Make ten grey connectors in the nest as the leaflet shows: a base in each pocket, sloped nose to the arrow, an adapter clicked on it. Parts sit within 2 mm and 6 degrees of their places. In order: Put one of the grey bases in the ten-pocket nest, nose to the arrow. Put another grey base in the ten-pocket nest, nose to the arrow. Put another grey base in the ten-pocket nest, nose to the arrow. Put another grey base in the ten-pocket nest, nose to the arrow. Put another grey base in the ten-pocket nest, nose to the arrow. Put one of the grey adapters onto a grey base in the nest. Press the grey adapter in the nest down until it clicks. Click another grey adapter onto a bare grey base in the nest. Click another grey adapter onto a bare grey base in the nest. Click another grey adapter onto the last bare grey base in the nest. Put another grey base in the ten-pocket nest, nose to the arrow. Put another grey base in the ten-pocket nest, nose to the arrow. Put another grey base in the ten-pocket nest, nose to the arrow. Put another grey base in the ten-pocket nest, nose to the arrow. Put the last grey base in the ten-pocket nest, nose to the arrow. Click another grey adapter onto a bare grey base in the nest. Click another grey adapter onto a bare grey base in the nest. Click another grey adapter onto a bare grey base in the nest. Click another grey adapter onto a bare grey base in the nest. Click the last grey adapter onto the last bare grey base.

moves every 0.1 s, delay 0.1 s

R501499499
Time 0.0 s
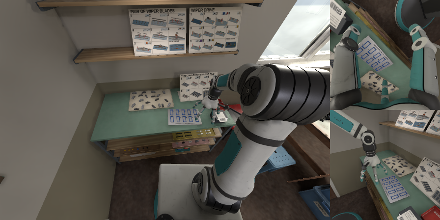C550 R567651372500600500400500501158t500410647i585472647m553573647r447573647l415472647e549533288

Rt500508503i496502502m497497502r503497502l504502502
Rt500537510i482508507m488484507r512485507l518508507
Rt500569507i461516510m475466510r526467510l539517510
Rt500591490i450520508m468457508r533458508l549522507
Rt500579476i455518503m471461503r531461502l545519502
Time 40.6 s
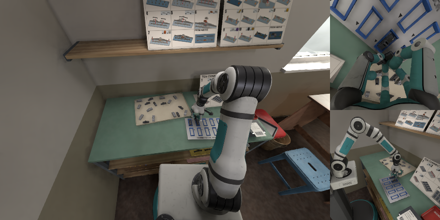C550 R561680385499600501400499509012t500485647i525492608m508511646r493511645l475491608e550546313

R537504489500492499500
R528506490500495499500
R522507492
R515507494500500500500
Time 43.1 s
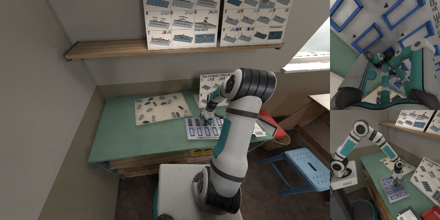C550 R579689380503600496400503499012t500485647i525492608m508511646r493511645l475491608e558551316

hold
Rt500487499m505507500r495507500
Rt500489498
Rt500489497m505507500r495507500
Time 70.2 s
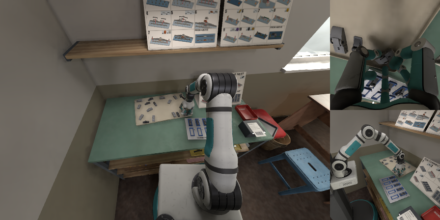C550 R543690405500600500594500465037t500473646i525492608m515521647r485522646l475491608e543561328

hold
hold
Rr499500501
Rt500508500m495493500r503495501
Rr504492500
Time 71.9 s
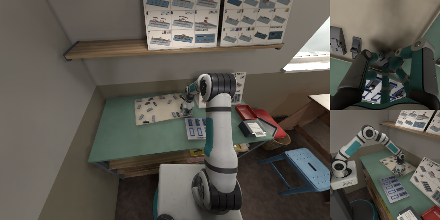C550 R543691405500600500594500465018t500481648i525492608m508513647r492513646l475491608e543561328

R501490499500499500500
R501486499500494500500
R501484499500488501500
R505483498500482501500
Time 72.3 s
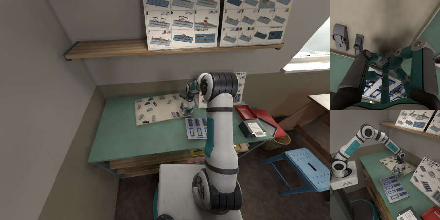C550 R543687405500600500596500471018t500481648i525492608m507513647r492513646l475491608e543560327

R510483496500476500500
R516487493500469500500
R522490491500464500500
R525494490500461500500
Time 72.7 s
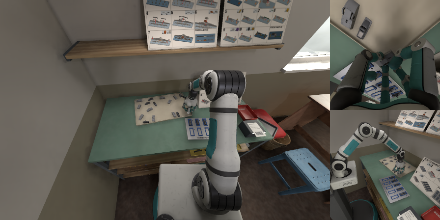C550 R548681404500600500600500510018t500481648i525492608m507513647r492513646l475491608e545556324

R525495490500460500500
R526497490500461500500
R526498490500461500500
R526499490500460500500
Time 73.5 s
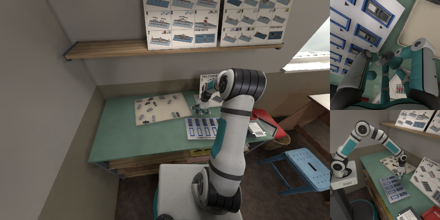C550 R570680396499600500530500596018t500481648i525492608m507513647r492513646l475491608e554552319

R525499490500460499500
R525499489500461500500
R525499490500461500500
R525499490500460500500
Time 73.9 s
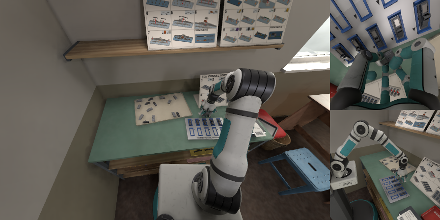C550 R580680392499600500472500596018t500481648i525492608m507513647r492513646l475491608e558551317

R526500490500460500500
R525500490500461500500
R525500490500461499500
R525499490500460499500
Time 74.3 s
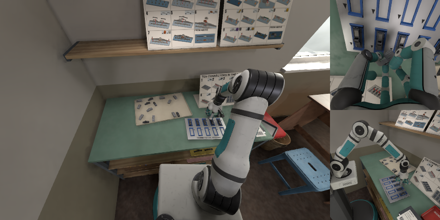C550 R591680388499600500423499564018t500481648i525492608m507513647r492513646l475491608e563551315

R525500490500461500500
R523501490500466500500
R521501491500472500500
R518501492500479500500
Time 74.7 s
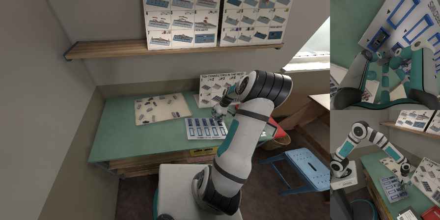C550 R601680384499600500401500516018t500481648i525492608m507513647r492513646l475491608e568552314

R516502493500485500500
R513503494500492499500
R510502495
R506501496
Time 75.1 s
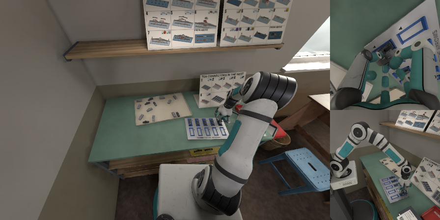C550 R608682381500600500400500497018t500481648i525492608m507513647r492513646l475491608e571553313

R504501497
hold
R501499499
hold
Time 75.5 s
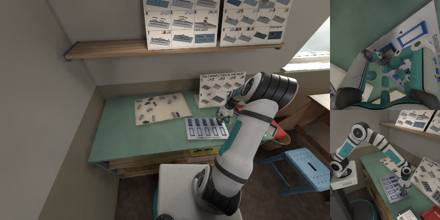C550 R609682381500600500400500497018t500481648i525492608m507513647r492513646l475491608e572553313

hold
hold
hold
R499499500
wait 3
R499501499498500498500
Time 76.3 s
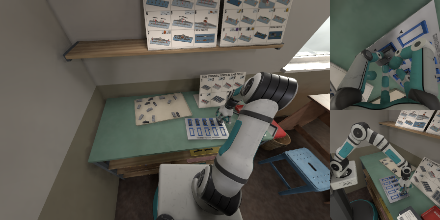C550 R609682381500600500400500497018t500481648i525492608m507513647r492513646l475491608e572553313

R498502500497500495500
R498503500498500495500
R499504500499500498500
R500506499
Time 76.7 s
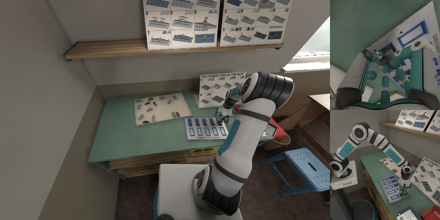C550 R609683381505600497400505497018t500481648i525492608m507513647r492513646l475491608e571554315

R500505499
R500503499
Rt500501499m504499499r497499501
Rt500502499m506498498r496499502
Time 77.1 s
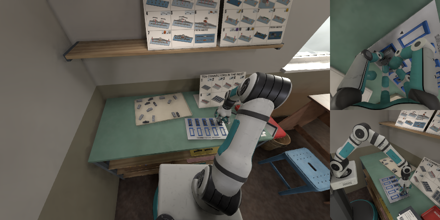C550 R609685381505600496400505497018t500481647i525492608m507514647r492514646l475491608e571555316

Rt500502498m508497498r495498502
Rt500505497m507496498r496496501
Rt500506497m503496499r499495499
R500500499t500508496m497495500r503494496
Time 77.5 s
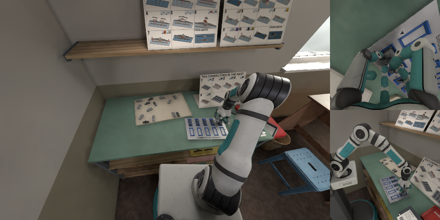C550 R609686381505600496400505497024t500480647i525492608m515514646r487514649l475491608e571555316

R500504499
R500507499
R500508499t500502500m493499499r504499498
R500507499t500503500m490499497r506499498
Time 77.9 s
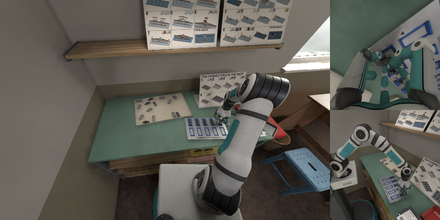C550 R609688381505600496400505497022t500480646i525492608m514514648r488514648l475491608e572556317

R500505499t500504500m488498495r507498497
Rt500506499m490496494r506496497
R499500498t500508498m495495495
R499499498t500509496m502498499r502496499
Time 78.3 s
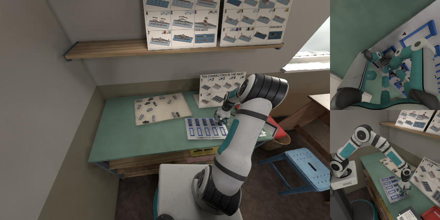C550 R609689381505600496400505497018t500480648i525492608m505514646r492514646l475491608e572557317

Rt500510494m504499501r500498500
R499499499t500510492m506498502r499498500
Rt500510491m508496502r497497500
Rt500509491m510494502r496495499
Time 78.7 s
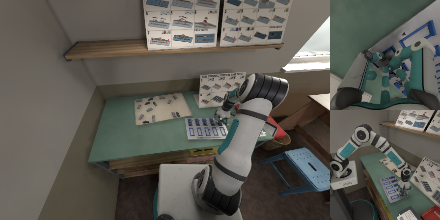C550 R609689381505600496400505497019t500482647i525492608m507515647r492515647l475491608e572557317

R500499499t500508494m508491500r495493498
Rt500506498m504489497r496490497
Rt500504502m497488494r497488495
hold
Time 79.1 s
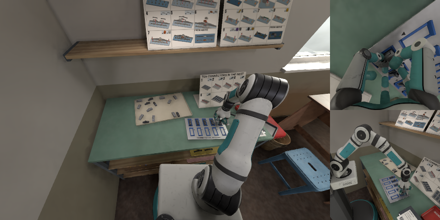C550 R609689381505600496400505497023t500483644i525492608m516515650r489515648l475491608e572557317

R500501500
R501503500
R501503500
R501503500
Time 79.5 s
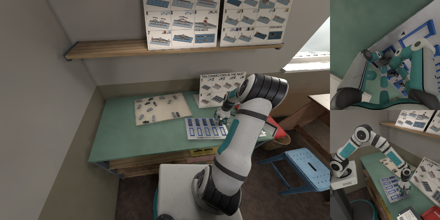C550 R609689381505600496400505497023t500479648i525492608m515514649r487511646l475491608e572557318

Rt500505497r506503501
Rt500507495r508505502
Rt500509494r511506501
Rt500511493r511506501
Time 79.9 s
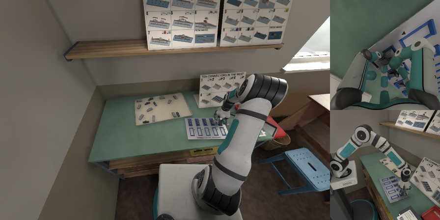C550 R609689381505600496400505497023t500479648i525492608m516514649r490512646l475491608e572557318

Rt500502495m499500500r499511501
Rt500496497m500499500r493505500
Rt500490500r489503500
Rt500486504m501498500r492499499
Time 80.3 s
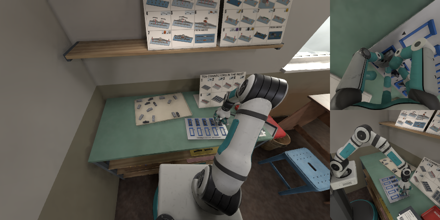C550 R609690381505600496400505497024t500482643i525492608m516515649r497520647l475491608e572557318

Rt500493505m501498500
Rt500501503m502498500
Rt500505501m502498501
Rt500505500
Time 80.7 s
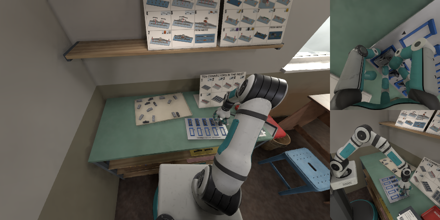C550 R609690381505600496400505497034t500470647i525492608m517514649r487520646l475491608e572557318

hold
R501503498
hold
Rm502499500
Rm502500500
R501501498m502501500
R501493498m503501500
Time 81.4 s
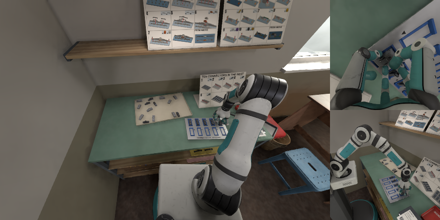C550 R609690381505600496400505497030t500475647i525492608m516514649r487520646l475491608e572557318

R500484498m503502501
R498482497m501502500
R494486495t500500499m498503499r499500501
R490493492m496503498
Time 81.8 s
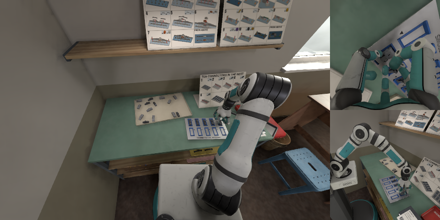C550 R608685381505600496400505497032t500475647i525492608m519515649r487520646l475491608e571554315

R488498491m497503498
R490501492m498503499
R494502495
R497502497
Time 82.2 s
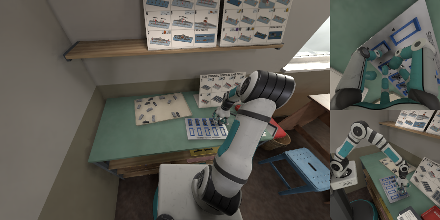C550 R604684378505600496400505497032t500475646i525492608m515518647r486520647l475491608e568551313

hold
hold
hold
R501501499
R501504500
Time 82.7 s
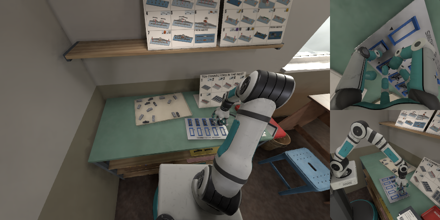C550 R604684377505600496400505497033t500475646i525492608m515520647r486520647l475491608e568551313

R500505500
R500505499
R500504498
R500504499t500499501
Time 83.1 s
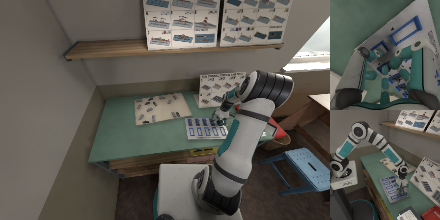C550 R604686377505600496400505497032t500476646i525492608m515520647r486520647l475491608e569552314

R499504499t500498502
Rt500497503
Rt500496504
hold
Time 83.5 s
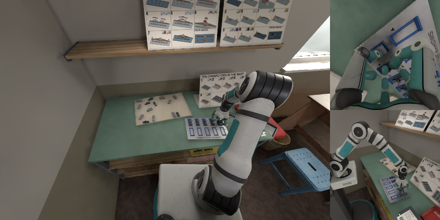C550 R604686378506600496400506497032t500477646i525492608m515520647r486520647l475491608e569552314

R499503498t500495503
R499495498t500494502
R498487499t500494500
R490483500t500498498
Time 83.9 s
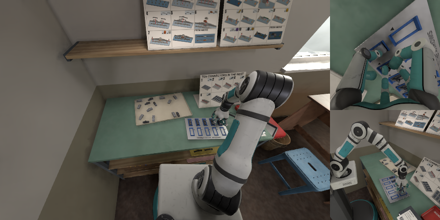C550 R604685377506600496400506497034t500474649i525492608m515520647r486520647l475491608e568552314

R478485501t500502498
R464491502t500504499
R454496504
R446499505501500501500
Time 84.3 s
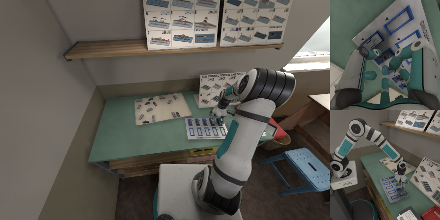C550 R595680378505600496400505497034t500473647i525492608m515520647r486520647l475491608e563548311

R441500505
R440499505
R440499505501500502500
R440500504
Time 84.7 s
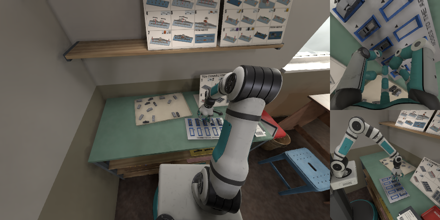C550 R574680380505600497400505497033t500475647i525492608m515520647r486520647l475491608e553546311

R440500505
R440499506
R440499505501500502500
R440499505
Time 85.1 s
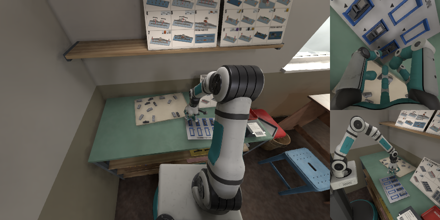C550 R544680383504600498400504497033t500475647i525492608m515520647r486520647l475491608e542546312

R441499505
R441499505501500502500
R441500505
R441500505
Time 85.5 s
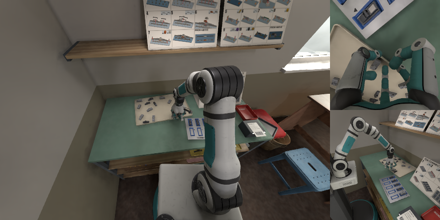C550 R518680385503600499400503497033t500475647i525492608m515520647r486520647l475491608e532547313

R441499505
R444499505501501502500
R449500505
R456501504
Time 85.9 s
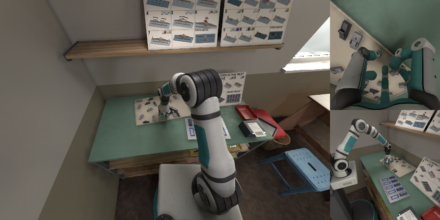C550 R493680388502600500400502498033t500475647i525492608m515520647r486520647l475491608e521552315

R462502503
R469502502
R476503501
R484504501
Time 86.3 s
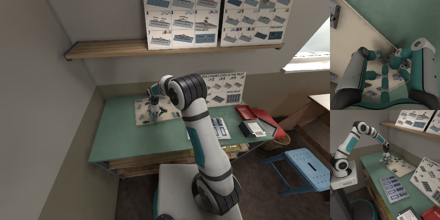C550 R476681390501600500400501498033t500475647i525492608m515520647r486520647l475491608e513557317

R490503500
R496501500
R499499499
hold
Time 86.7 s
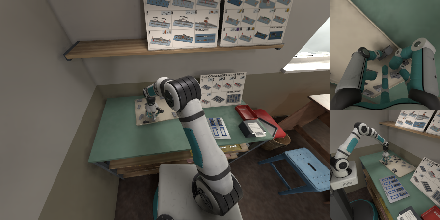C550 R470683390501600500400501498033t500475647i525492608m515520647r486520647l475491608e510559318

hold
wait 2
R502499499
hold
R502498500
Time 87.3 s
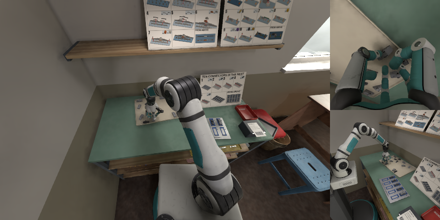C550 R470683390500600500400500498033t500475647i525492608m515520647r486520647l475491608e510559318

hold
hold
hold
R501508499
R501516499
